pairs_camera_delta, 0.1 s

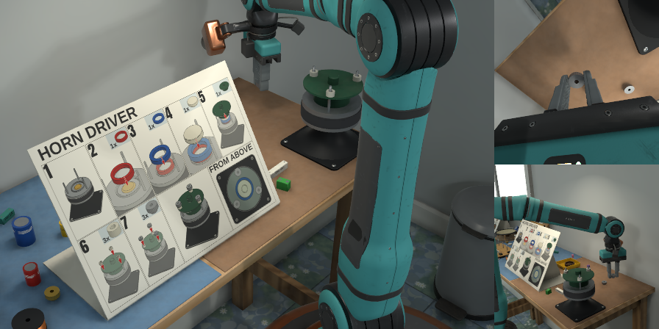R 33 -194 1543, 0 82 58, 39 53 -75, 24. Base. Camera 818, 0 -82 -58

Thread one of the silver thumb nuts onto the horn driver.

position x=+32 y=-51 z=-70 rotation rx=-0.1 ry=-13.2 rz=-9.4 grip=-11 | base forward=+0 left=+0 turn_left=+0.0
